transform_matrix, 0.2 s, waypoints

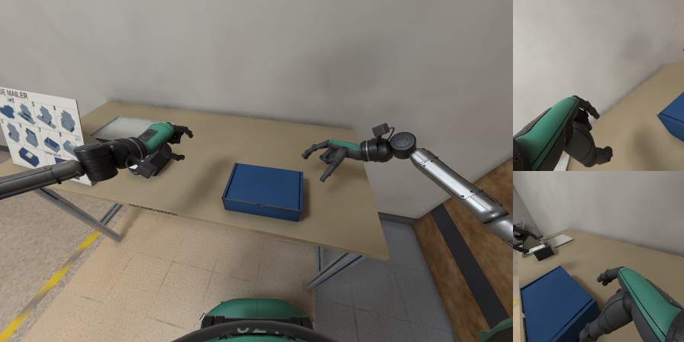R 512 -184 918, -23 69 -69, 95 33 0, 91, tips 15 -7 125, 24 100 125, 6 100 126, -10 40 66, -22 39 59. L 545 227 971, 51 -27 -82, -75 33 -58, 37, tips 15 -11 124, 15 -83 125, 7 -43 74, -10 -40 66, -21 -39 60. Base. Head 0 42. Camera 128 1 1315, 67 1 -74, 1 -100 0
right matrix: -0.226 0.945 -0.235 0.512 0.650 0.326 0.687 -0.184 0.726 0.002 -0.688 0.918; gripper: 0.091; thumb: 0.015 -0.007 0.125; index: 0.024 0.100 0.125; middle: 0.006 0.100 0.126; ring: -0.010 0.040 0.066; little: -0.022 0.039 0.059
left matrix: -0.419 -0.749 0.513 0.545 -0.908 0.325 -0.265 0.227 0.032 -0.577 -0.816 0.971; gripper: 0.037; thumb: 0.015 -0.011 0.124; index: 0.015 -0.083 0.125; middle: 0.007 -0.043 0.074; ring: -0.010 -0.040 0.066; little: -0.021 -0.039 0.060
base: 0.000 0.000 0.000
head: 0.007 0.729

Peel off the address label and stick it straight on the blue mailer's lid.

right matrix: -0.226 0.945 -0.235 0.512 0.650 0.326 0.686 -0.184 0.725 0.002 -0.688 0.918; gripper: 0.092; index: 0.024 0.100 0.126; middle: 0.006 0.100 0.125; little: -0.022 0.039 0.060
left matrix: -0.439 -0.732 0.522 0.547 -0.898 0.337 -0.284 0.242 0.032 -0.593 -0.805 0.970; gripper: 0.038; index: 0.015 -0.084 0.125; middle: 0.006 -0.043 0.074; ring: -0.010 -0.040 0.067
head: 0.006 0.729
